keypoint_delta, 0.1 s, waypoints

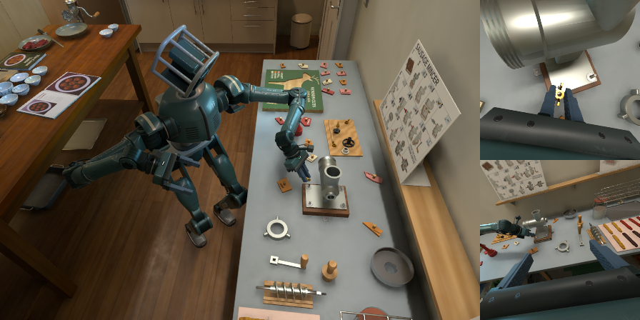R -198 779 661, 91 40 -10, -11 0 -99, 110. L 236 1025 850, 46 82 -34, -59 0 -81, 17. Base. Camera 1118, -4 73 69, 100 5 0

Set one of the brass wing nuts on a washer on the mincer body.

R500500500 L513507490501501505494501493 B500500500
